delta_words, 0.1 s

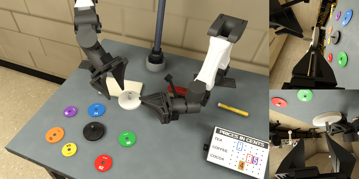R -70 514 477, 55 63 -55, 69 3 72, 60. L 24 568 489, -99 -1 -10, -1 100 0, 12. Camera 711, 0 72 69, 100 1 0

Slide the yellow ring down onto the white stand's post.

R left 34 down 21 near 17 tipaway 2 cw 2 tipleft 1 open 6 L right 0 tipaway 0 close 10
